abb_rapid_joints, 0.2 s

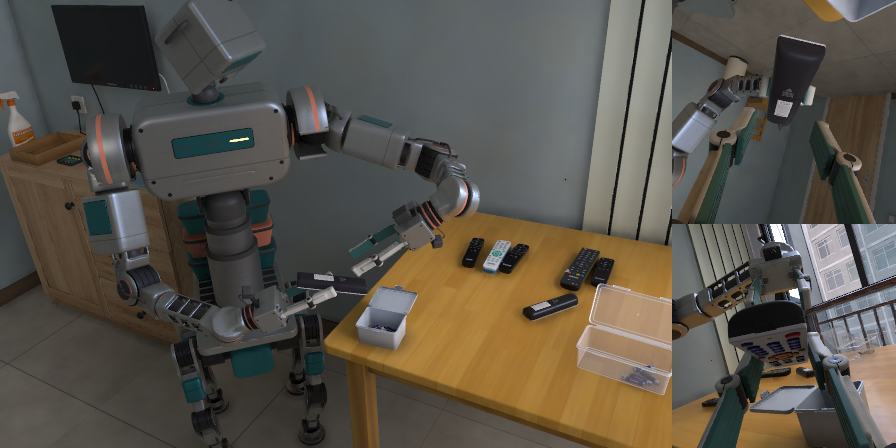R joints 29 -1 -43 77 -59 46 62, 535 197 136, 18 92 35, 98 -16 -8, 44. L joints 66 56 -50 83 -86 109 73, 553 275 202, -18 -83 -52, 98 -17 -8, 56. Torso joints 224. Camera 1722 -11 923, -87 18 -46, 24 97 -8
T_ROB_R: MoveAbsJ [28.8,-0.5,-43.2,76.8,-59.2,46.3,61.9], vmax, fine, tool0;
T_ROB_R: g_MoveTo 44.0;
T_ROB_L: MoveAbsJ [66.1,55.9,-50.3,83.1,-85.6,108.8,73.0], vmax, fine, tool0;
T_ROB_L: g_MoveTo 56.0;
Set_torso [223.6];

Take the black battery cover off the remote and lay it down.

T_ROB_R: MoveAbsJ [28.8,-0.6,-43.1,76.7,-59.1,46.4,61.8], vmax, fine, tool0;
T_ROB_R: g_MoveTo 34.3;
T_ROB_L: MoveAbsJ [65.7,55.9,-50.2,83.5,-85.5,108.2,73.4], vmax, fine, tool0;
